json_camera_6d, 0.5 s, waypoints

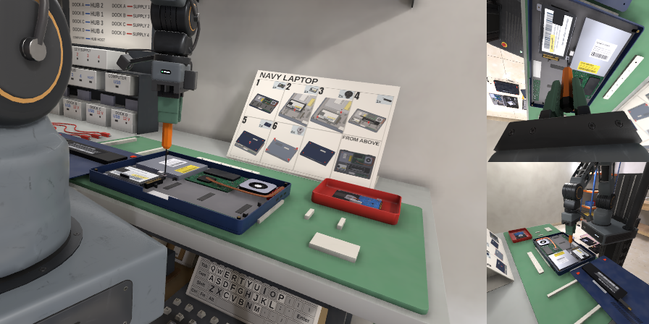R -148 -93 655, -11 96 27, 2 -27 96, 18. Base. Camera 257, 12 -96 -27
{"arm": {"position": [-0.148, -0.093, 0.655], "rotation": [-0.993, -0.116, -0.007, 0.024, -0.270, 0.963], "gripper": 0.018}, "base": [0.000, 0.000, 0.000]}

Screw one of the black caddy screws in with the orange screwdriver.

{"arm": {"position": [-0.150, -0.094, 0.659], "rotation": [-0.376, 0.210, -0.903, -0.919, -0.208, 0.334], "gripper": 0.008}, "base": [0.000, 0.000, 0.000]}
